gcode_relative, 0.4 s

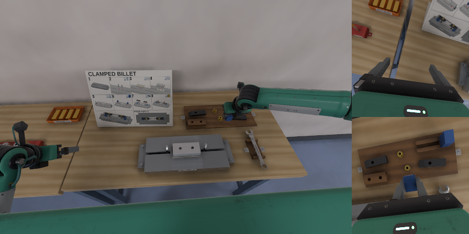R 579 -305 954, 34 0 -94, 0 -100 0, 30. L 410 430 1003, 51 3 -86, 6 -100 0, 110. Base. Head -4 52. Camera 129 -5 1541, 61 -4 -79, -7 -100 0

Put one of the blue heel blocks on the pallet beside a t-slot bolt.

T1 G91 G1 X-97.9 Y60.4 Z-1.6 A0.0 B0.0 C0.0 S0.0
T2 G91 G1 X0.4 Y0.2 Z-0.2
